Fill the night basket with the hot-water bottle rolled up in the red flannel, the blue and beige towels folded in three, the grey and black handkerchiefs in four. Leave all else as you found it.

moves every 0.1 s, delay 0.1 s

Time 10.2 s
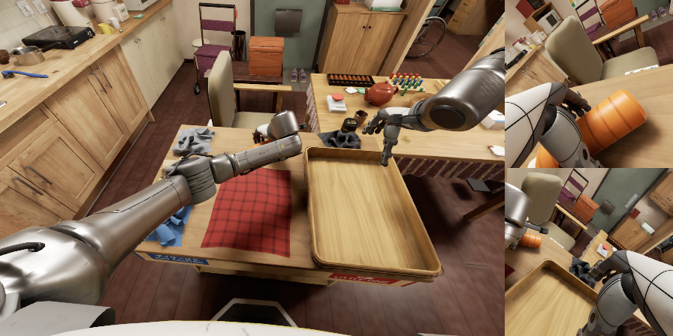C552 R584602351500600500506500600104t509490633i525612635m507613635r489613631e647564269 L514657404500600500549500413089t510502634i525396636m506397635r489396631e462602319

Lt501496500i500503500m500504500r500504500
Lt501495500i500504500m500505500r500505500
Lt501495500i500504500m500505500r500505500
Lt501495500i500504500m500505500r500505500
Lt501495500i500504500m500505500r500505500
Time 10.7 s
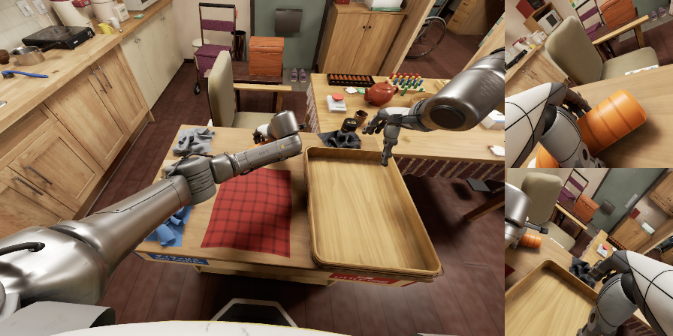C552 R584602351500600500506500600104t509490633i525612635m507613635r489613631e647564269 L514657404500600500549500413077t511495634i525401636m506403635r489402631e462602319

Lt501495500i500504500m500505500r500505500
Lt501495500i500504500m500505500r500505500
Lt501495500i500504500m500505500r500505500
Lt501495500i500504500m500505500r500505500
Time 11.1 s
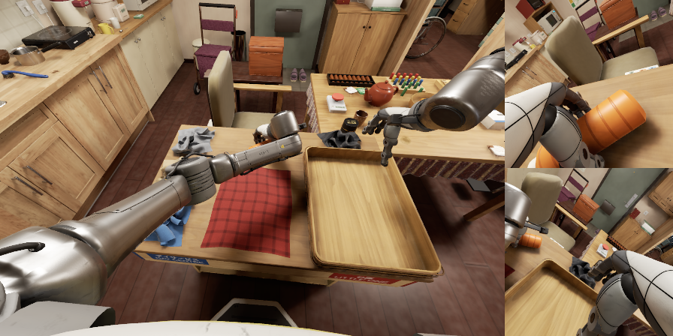C552 R584602351500600500506500600104t509490633i525612635m507613635r489613631e647564269 L514657404500600500549500413065t512489634i525407636m506410635r489409631e462602319

Lt500500501i500504500m500505500r500505500
Lt500501500i500504500m500505500r500505500
Lt500501500i500504500m500505500r500505500
Li500505500m500505500r500505500
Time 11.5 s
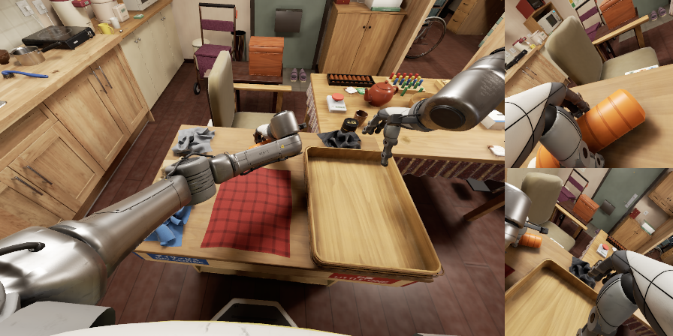C552 R584602351500600500506500600104t509490633i525612635m507613635r489613631e647564269 L514657404500600500549500413059t512489634i525412636m506416635r489415631e462602319

L499499499i500505500m500505500r500505500
Li500505500m500505500r500505500
Li500505500m500505500r500505500
Li500505500m500505500r500505500
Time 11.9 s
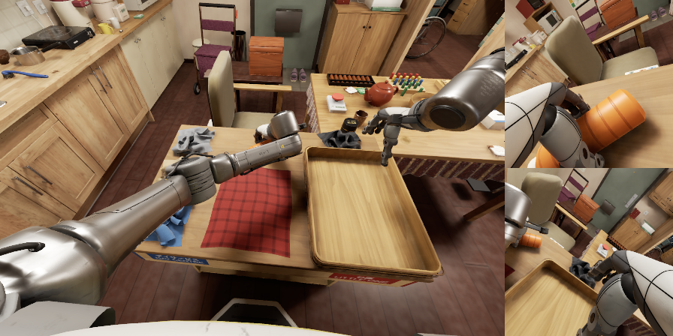C552 R584602351500600500506500600104t509490633i525612635m507613635r489613631e647564269 L514657404500600500549500413053t512489634i525418636m506423635r489421631e462602319

Li500506500m500505500r499500500
Li500506500m500505500r500499500
Li500506500m500499500
Li500506500
